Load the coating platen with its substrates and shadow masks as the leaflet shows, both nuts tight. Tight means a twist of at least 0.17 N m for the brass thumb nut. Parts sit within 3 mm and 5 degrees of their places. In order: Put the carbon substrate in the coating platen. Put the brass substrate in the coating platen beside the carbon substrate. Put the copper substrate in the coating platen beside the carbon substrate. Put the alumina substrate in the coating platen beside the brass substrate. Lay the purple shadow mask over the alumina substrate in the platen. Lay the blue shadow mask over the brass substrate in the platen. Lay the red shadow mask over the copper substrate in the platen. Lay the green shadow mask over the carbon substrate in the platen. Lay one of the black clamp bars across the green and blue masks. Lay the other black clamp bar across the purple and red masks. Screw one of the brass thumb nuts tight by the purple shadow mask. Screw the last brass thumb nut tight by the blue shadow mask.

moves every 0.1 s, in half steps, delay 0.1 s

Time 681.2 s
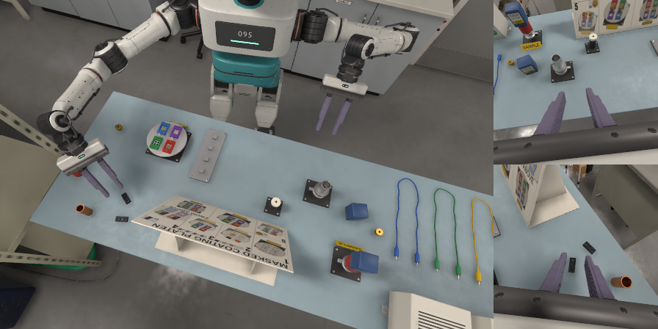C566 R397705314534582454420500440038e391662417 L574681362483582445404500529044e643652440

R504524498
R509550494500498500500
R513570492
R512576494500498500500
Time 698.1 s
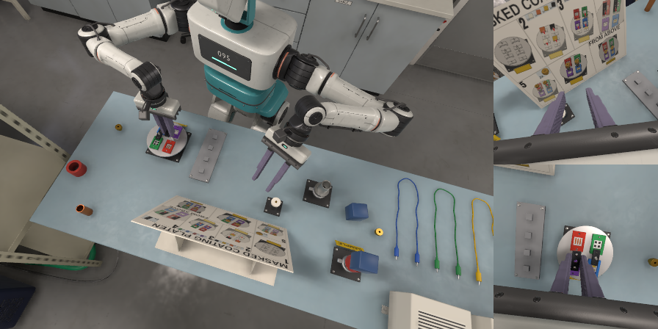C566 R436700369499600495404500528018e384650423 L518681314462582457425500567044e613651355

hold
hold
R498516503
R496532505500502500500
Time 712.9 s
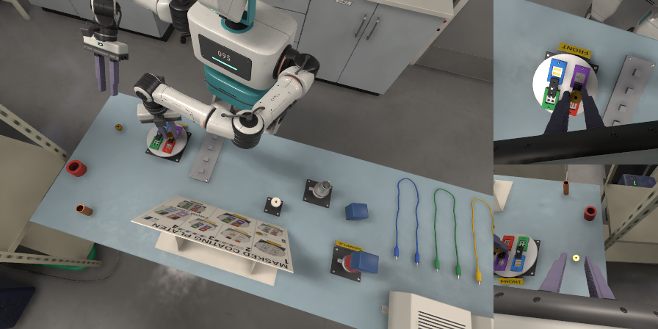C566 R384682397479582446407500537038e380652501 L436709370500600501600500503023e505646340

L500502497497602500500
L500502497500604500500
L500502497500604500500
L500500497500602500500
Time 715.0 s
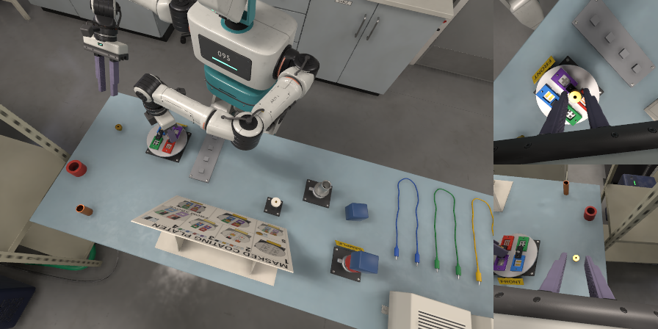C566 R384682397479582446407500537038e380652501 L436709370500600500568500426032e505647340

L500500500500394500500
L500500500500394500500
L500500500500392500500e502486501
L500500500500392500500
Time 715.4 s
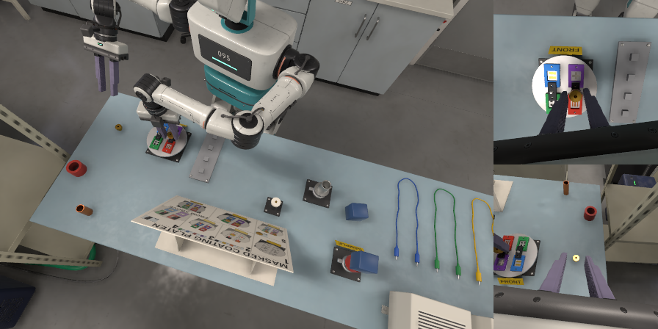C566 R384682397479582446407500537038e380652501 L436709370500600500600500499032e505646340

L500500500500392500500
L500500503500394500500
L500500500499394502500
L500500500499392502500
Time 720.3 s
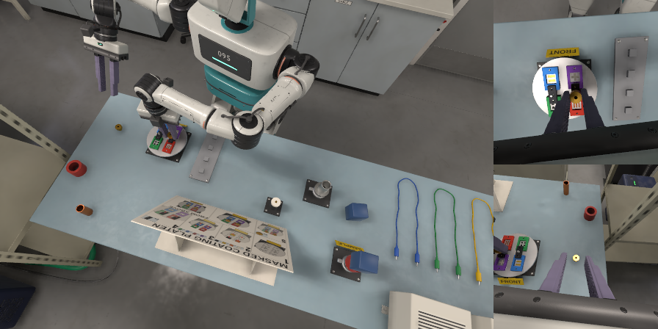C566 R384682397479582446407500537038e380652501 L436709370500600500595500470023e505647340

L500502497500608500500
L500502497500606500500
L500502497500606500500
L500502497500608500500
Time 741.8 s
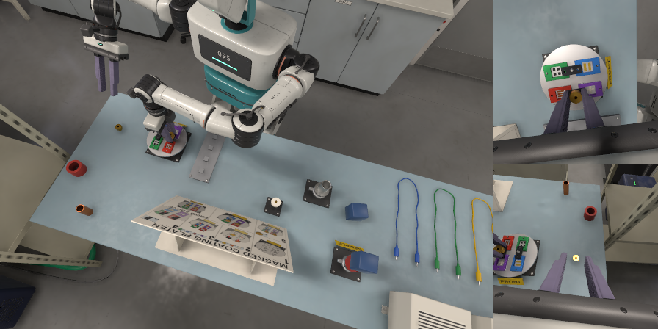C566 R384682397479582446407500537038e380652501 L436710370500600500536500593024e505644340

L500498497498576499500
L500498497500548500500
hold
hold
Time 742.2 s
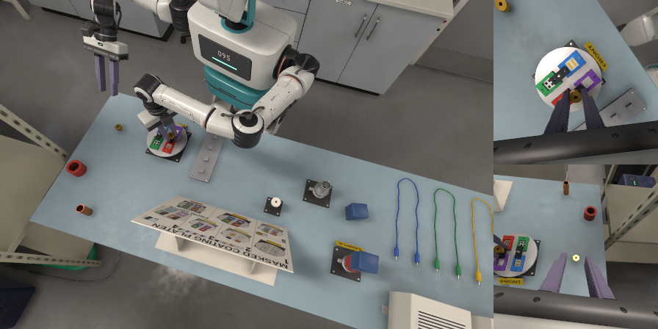C566 R384682397479582446407500537038e380652501 L436709370500600500576500565024e505645340

hold
R500500500500500500504 L500498497500500500513
hold
hold
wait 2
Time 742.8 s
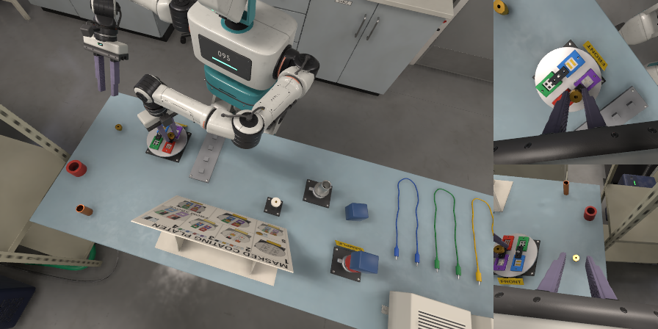C566 R384682397479582446407500537042e380652501 L436709370500600500577500564036e505645340

hold
R501502498502494501500 L500488503
R501506496504482501500 L502466501
R502512494507470500500 L513450492500492503500
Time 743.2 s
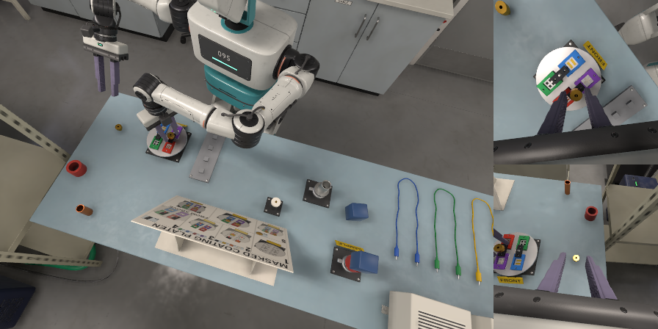C566 R384682397480582446406499534042e380652501 L436707370500600500577500564036e505645340

R502516494510458500500 L536444477503478507500
R503516492512452501500 L560452462507464510500
R505518494512450501500 L575468455511456513500
R502520494512448501500 L581482450511452515500
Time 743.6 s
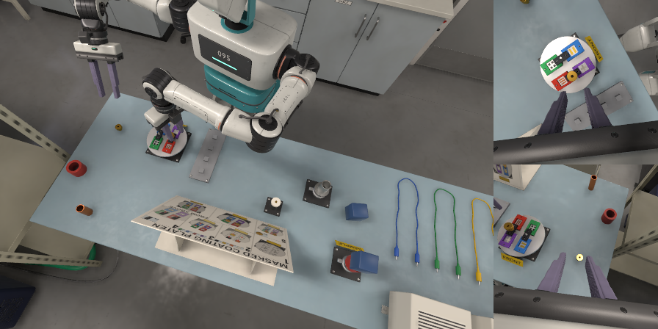C566 R385686395497586449400498502042e379653500 L446696364493600503562502578036e516640334

R502520494512448501500 L582486448511450515500
R502518494510450503500 L583486447509450514500
R501518496510450503500 L582484446507450515500e630506488
R500520497512448504500 L580484444504450515500e630502501
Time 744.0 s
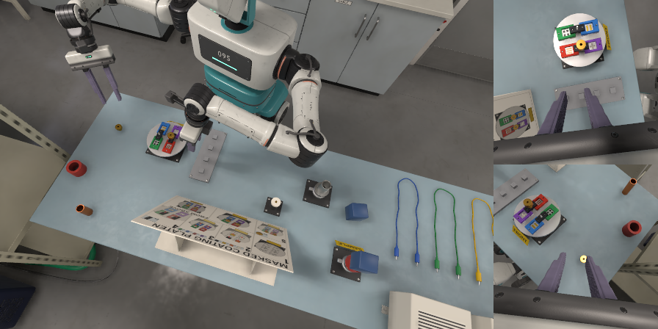C566 R385690394515590459407499464042e376653494 L464693352479598505528501596036e544642326

R500520497510446507500 L581484443501452516500
R498520496507444510500 L582484441501452516500
R496520495506444512500 L582484441501450516500
R494520495508444513500 L582484441498450516500
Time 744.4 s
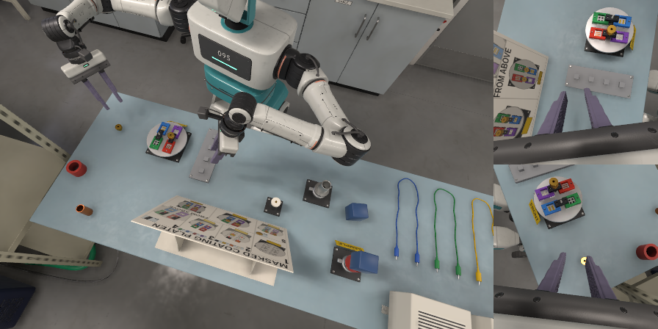C566 R385694393524594474430498429042e373655483 L482689339466594496491501600036e573644328

R492522497508442513500e492498450 L582484441497452515500
R494520495507442510500 L580482442494454515500
R494520495506444512500 L581484443492454514500
R492522497505444514500 L581486443491454513500
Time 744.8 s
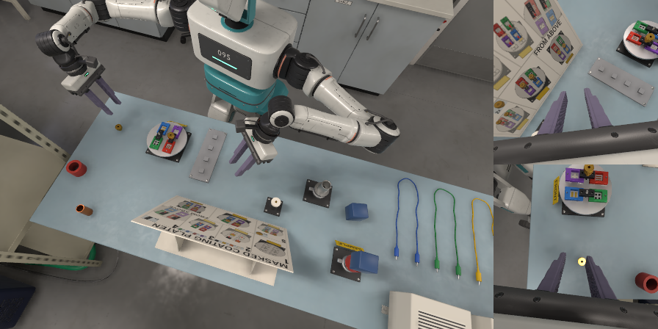C566 R383699392524597490467498406042e371655472 L500685327459588478455501589036e597647339

R492520494502442514500 L578484443491454513500
R491520491499440514500 L568486451493460510500
R490522490498440513500 L551490463495472506500
R489522492496440512500 L532494479496482505500
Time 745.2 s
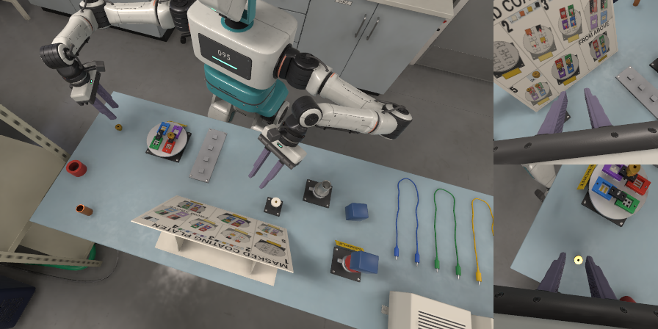C566 R382703391515599500512498401042e371656464 L516682315460583460429500571036e611651353

R488520489495438514500
R489522487494438515500 L501500498
R491528489495440514500e500500497
R491532491496450509500 L500500500
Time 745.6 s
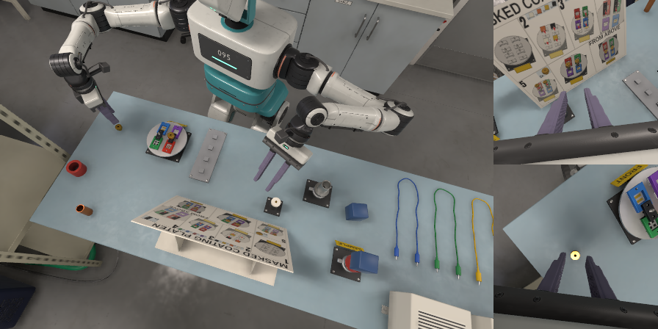C566 R379708388505600501556499417042e371657461 L518682313461582457426500567036e614651356

R493534493497468508500
R498530496498484503500
R500516500
hold
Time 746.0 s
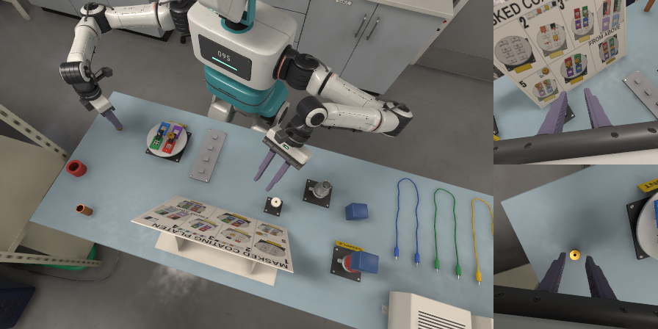C566 R378715387500600500572500431042e371659461 L518682313461582457426500567036e614652356

hold
hold
R500522500
R499544502
R499548502
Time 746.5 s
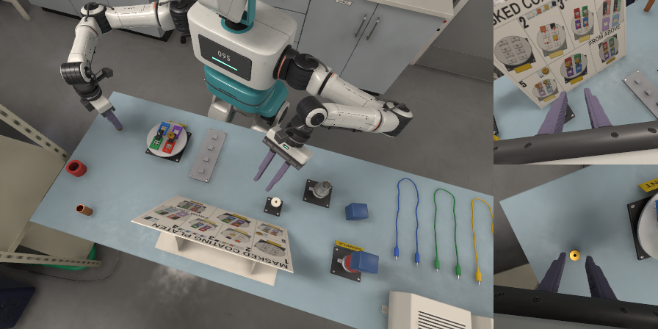C566 R378717387500600500572500431042e371659461 L519682313461582457426500567036e614652356

R500536500
R500520500
hold
hold
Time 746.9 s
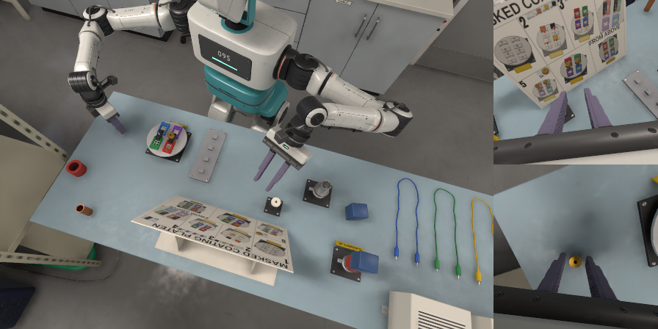C566 R378725387500600500572500431042e371662462 L518682313461582457426500567036e614652356

hold
R500500500499500502460
R500500500500500500460
R502500501500500500460
R501500498500500500473
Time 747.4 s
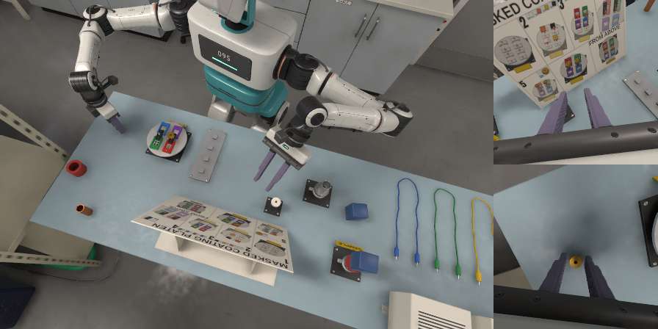C566 R378725387500600500572500431027e371662462 L518682313461582457426500567036e614652356

hold
R500500500
R502488501500498500500
R503468500
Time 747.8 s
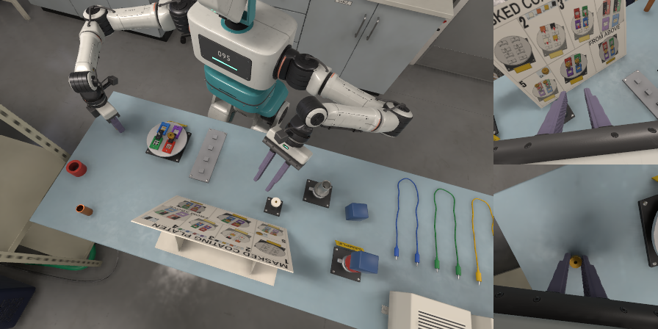C566 R378725387500600500572500431023e371662462 L518682313461582457426500567036e614652356

R520452492500486500500
R551448485500466500500
R575452478500452500500
R585458475500446500500
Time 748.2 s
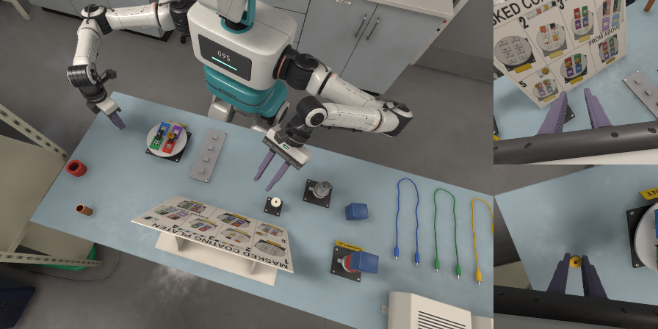C566 R384716386500600500580500441023e371660460 L518682313461582457426500567036e614652356

R589462473500442500500
R589464473500440500500
R590464474501442498500e515476435
R589464473501442498500e519458437 Le502500501
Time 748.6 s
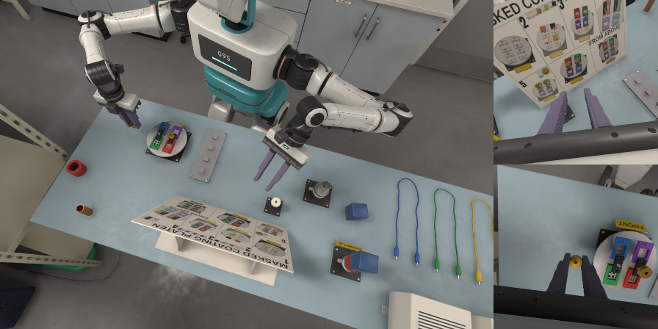C566 R403707380499600499598500480023e373657447 L518682313461582457426500567036e614652356

R582474476500446500500e522468439
R572492478500454500500e522488446
R551512485500466497500e516504465
R523526492500484497500e505508489
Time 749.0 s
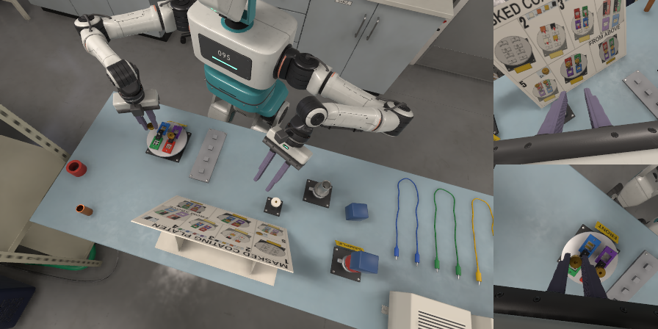C566 R421702375499600500598501521023e378651434 L518682313461582457426500567036e614651356

R504524498e499510502
R500510500
hold
hold
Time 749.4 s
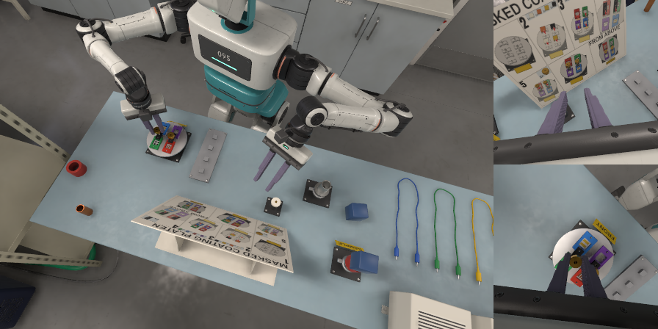C566 R424706374500600500596500528023e379653432 L518681313461582457426500567036e614652356

hold
R496504502
R496510502
R497512500
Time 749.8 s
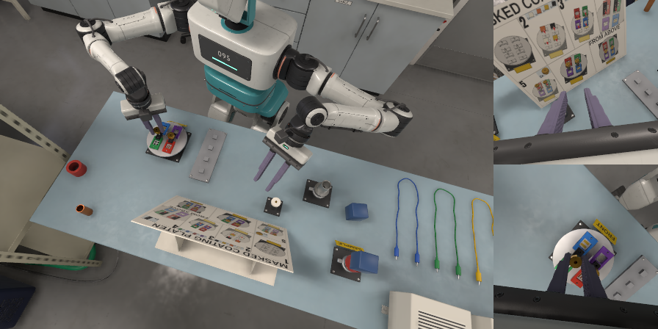C566 R423707374500600500596500528023e378653433 L518682313461582457426500567036e614652356

R500512500
R499508502
R497506500499504502500
R497502500502516501500
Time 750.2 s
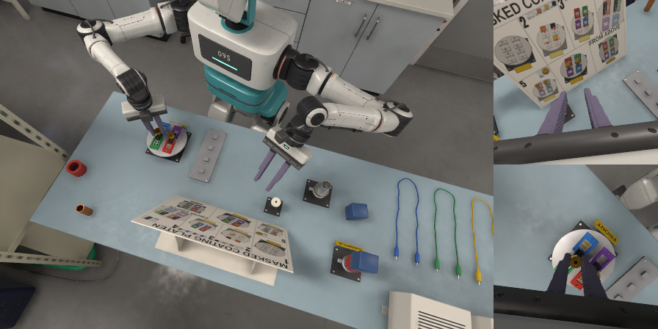C566 R424709374500600500596500528023e378654433 L519682313461582457426500567036e614652356

R497502500502532501500
R497502500500562500500
R497502500500590500500
R497502500502602501500
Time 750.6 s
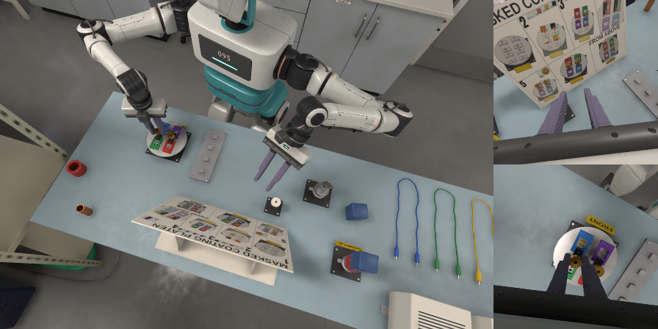C566 R424709374500600500600500493023e378654433 L519682313461582457426500567036e614652356

R497502500500604500500
R497502500500604500500
R497502500502606501500
R497502500500606500500e501494498
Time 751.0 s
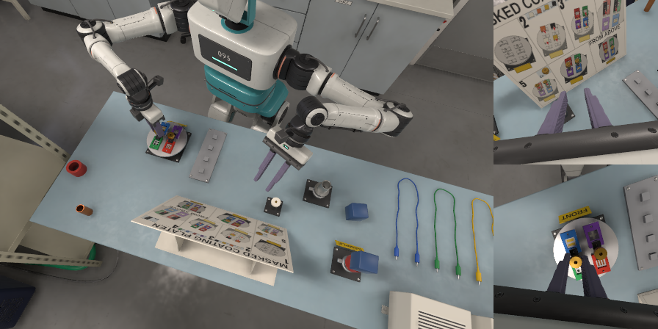C566 R424709374500600500566500425023e378654433 L519682313461582457426500567036e614652356

R497502500500606500500
R497502500500606500500
R497502500500604500500
R497502500500604500500e500494500
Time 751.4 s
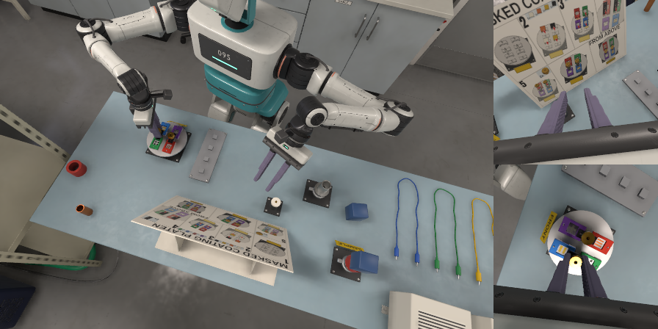C566 R424709374500600500493499400023e378653433 L519682313461582457426500567036e614651356

R497502500500606500500 Le498504496
R497502500500606500500e500494500
R497502500500604500500 Le498504496
R497502500500604500500e498490506
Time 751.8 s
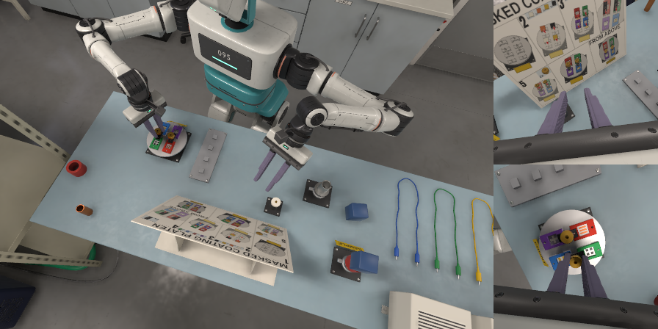C566 R424709374500600500425500434023e378652433 L519681313461582457426500567036e614651356

R497502500501606498500 Le497506498
R496502502500606500500e500496500
R496502502500604500500
R497502500500604500500
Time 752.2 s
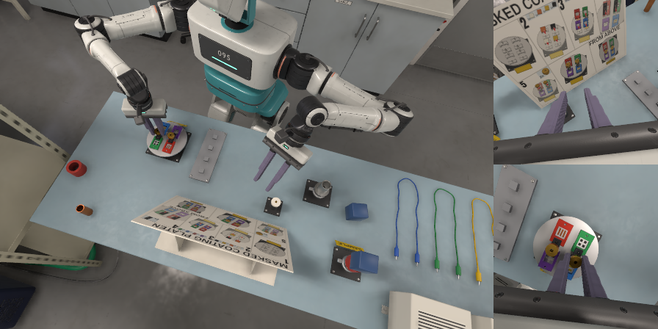C566 R424709374500600499400500507023e378651433 L518681313461582457426500567036e614652356

R497502500500606500500
R497502500500606500500
R499502502500604500500e499488504
R499500502500604500500
